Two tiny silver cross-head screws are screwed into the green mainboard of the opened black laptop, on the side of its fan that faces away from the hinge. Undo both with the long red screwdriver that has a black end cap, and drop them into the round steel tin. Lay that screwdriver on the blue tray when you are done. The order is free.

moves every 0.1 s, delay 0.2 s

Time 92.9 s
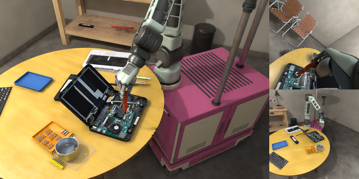C541 R493643410489599498431490429003t514533604i516562608m505534554r492532549l482532545e551561522

R502499497500549500500e547519440
R502499496500547500500e542524438
R501500496500542500500e530526443
R500500497500534500500e519523453
R500500499500524500500e511518467
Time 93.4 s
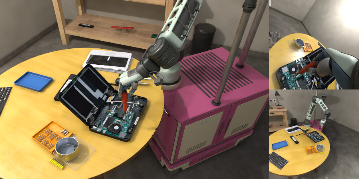C541 R494643408490599506401490503003t514533604i516562608m505534554r492532549l482532545e572568496

R500499500500515500500e505511480
R500499500501508500500
hold
hold
R501498501
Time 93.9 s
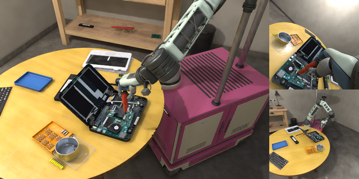C541 R494643407494599510410490543003t514533604i516562608m505534554r492532549l482532545e578576479

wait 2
R500500501
R500502501
R501503501
R501503501
R501502501
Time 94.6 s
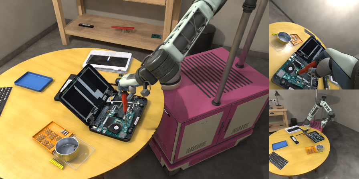C541 R494644407494599511410490543003t514533604i516562608m505534554r492532549l482532545e578577479

R500501501
hold
hold
R501499501
hold
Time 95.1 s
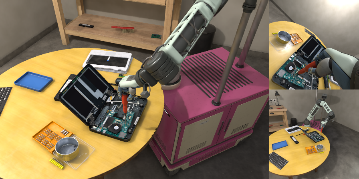C541 R494645407494599511410490543003t514533604i516562608m505534554r492532549l482532545e578577478

hold
R501499500
hold
R500500500
hold
hold
R501500501
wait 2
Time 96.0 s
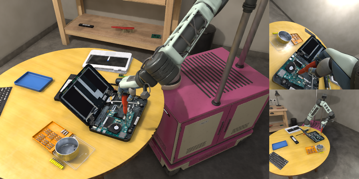C541 R494646407494599511410490543003t514533604i516562608m505534554r492532549l482532545e578577478

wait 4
R501500501
R501500501499499500500
R501500501499496500500
R500500502500491500500
R500500503500485500500
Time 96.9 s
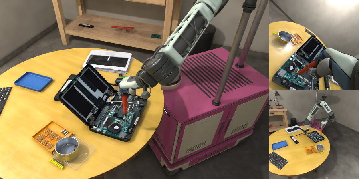C541 R494646407494599510410490543003t514533604i516562608m505534554r492532549l482532545e578577478

R501500503500480500500
R501500503500476500500
R501500504500473500500
R501500504500473500500
R500500503500473500500
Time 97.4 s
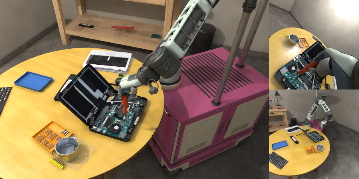C541 R494646407491599508402490514003t514533604i516562608m505534554r492532549l482532545e576571489

R500500503500473500500
R500499503499473500500
R500500503499473500500
R499500503500473500500
R499500503500473500500
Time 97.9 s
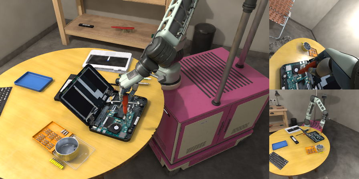C541 R494646409488599502407490464003t514533604i516562608m505534554r492532549l482532545e565564507

R499500503500474500500
R499500502500474500500
R499500502500473500500
R499500502499474499500
R498500502498478496500
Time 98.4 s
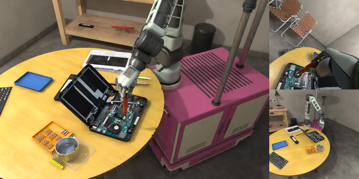C541 R493646409488599497436490424003t514533604i516562608m505534554r492532549l482532545e551561521

R498501502498482494500
R500500500498478495500
R499500500500467503500
R498501500501464507500
R498500500500467504500
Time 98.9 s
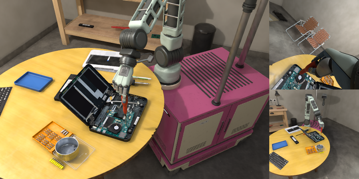C541 R493646410497600491472490405003t514533604i516562608m505534554r492532549l482532545e549561521

R499500499500471500500
R499501499500473499500
R499500498500472499500
R499500498500473499500
R499501499500473500500
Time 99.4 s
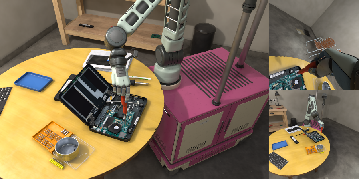C541 R491646410496599488530490405003t514533604i516562608m505534554r492532549l482532545e551563507

R499501499500472500500
R499501498501472499500
R499501498501473499500
R500501498500473500500
R500501498500473500500
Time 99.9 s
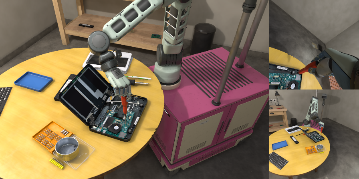C541 R490646409502599488572490432003t514533604i516562608m505534554r492532549l482532545e548569489

R500501498501474499500
R501501498501477499500
R501501498501482500500
R501500499501488500500
R501500500501493500500
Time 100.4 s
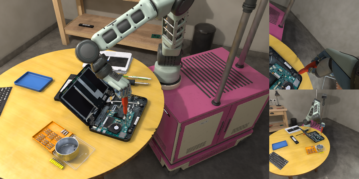C541 R490646408508599490596490472003t514533604i516562608m505534554r492532549l482532545e542576476

hold
hold
hold
Re502503495
Re507506490
Re509508487
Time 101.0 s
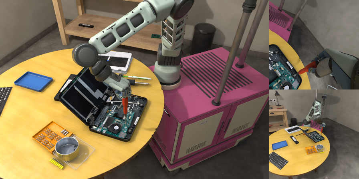C541 R490646408509599492598490484003t514533604i516562608m505534554r492532549l482532545e541578473

R501499500
R501496500e503503495
R501494501
R501492501
R501492501500504500500
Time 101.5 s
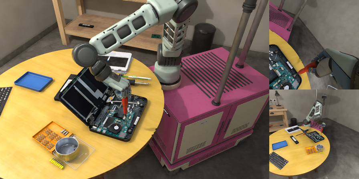C541 R490645407509599492598490484003t514533604i516562608m505534554r492532549l482532545e545580469

R501494501500510500500
R501497503500522500500
R502498504500537500500e523486522
R503498505499546500500
R504498505499549500500
